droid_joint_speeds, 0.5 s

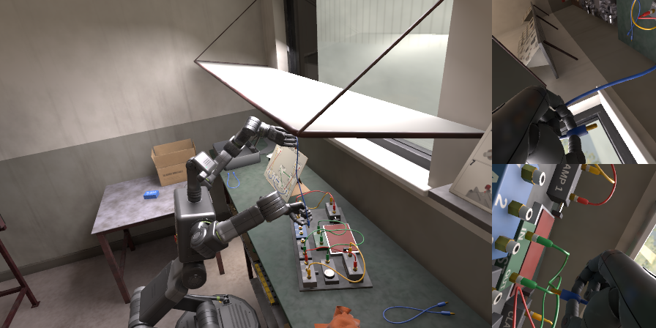R joints 132 21 -125 121 43 -99 52, 543 -185 144, 39 -85 -35, 91 41 3, 0, tips 18 34 106, 18 56 108, 6 43 72, -10 40 64, -21 39 58. L joints 133 14 -66 79 76 -63 -41, 555 -72 502, 94 -5 -34, 5 100 0, 0, tips 17 -35 106, 19 -56 108, 6 -45 63, -10 -43 56, -22 -41 51. Torso joints 175. Base. Camera 65 -1259 1025, 18 89 -42, 96 -26 -13

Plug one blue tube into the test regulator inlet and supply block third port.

[0.01, 0.00, 0.01, 0.00, 0.02, 0.00, -0.01, 1.00, -0.004, -0.018, 0.013, -0.005, 0.014, 0.013, 0.000, 0.000, -0.011, 0.000, -0.001, -0.009, 0.000, 0.000, -0.008, 0.00, 0.00, 0.00, 0.00, 0.00, 0.00, 0.00, 1.00, 0.000, 0.000, 0.000, 0.000, 0.000, 0.000, 0.000, 0.000, 0.000, 0.000, 0.000, 0.000, 0.000, 0.000, 0.000, 0.000, 0.000, 0.000, 0.000]
